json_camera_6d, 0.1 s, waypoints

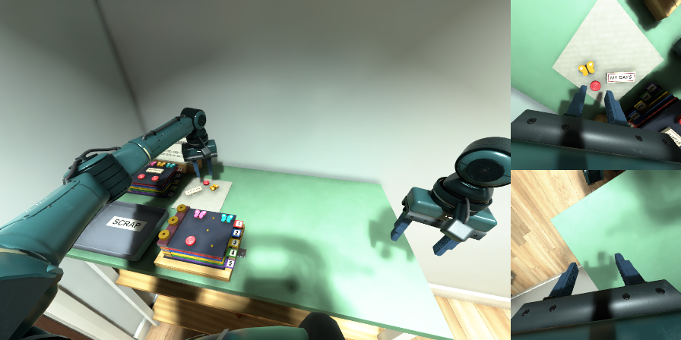R 345 152 411, 0 79 61, -90 -26 35, 68. L -190 10 716, 0 81 59, -96 17 -23, 34. Base. Camera 1310, 0 -79 -61
{"right": {"position": [0.345, 0.152, 0.411], "rotation": [-0.436, 0.555, -0.709, -0.900, -0.265, 0.347], "gripper": 0.068}, "left": {"position": [-0.190, 0.010, 0.716], "rotation": [0.291, 0.567, -0.771, -0.957, 0.174, -0.233], "gripper": 0.034}, "base": [0.000, 0.000, 0.000]}

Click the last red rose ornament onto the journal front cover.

{"right": {"position": [0.345, 0.152, 0.411], "rotation": [-0.438, 0.555, -0.707, -0.899, -0.265, 0.349], "gripper": 0.068}, "left": {"position": [-0.191, 0.012, 0.720], "rotation": [0.320, 0.566, -0.759, -0.947, 0.192, -0.256], "gripper": 0.034}, "base": [0.001, 0.000, -0.001]}
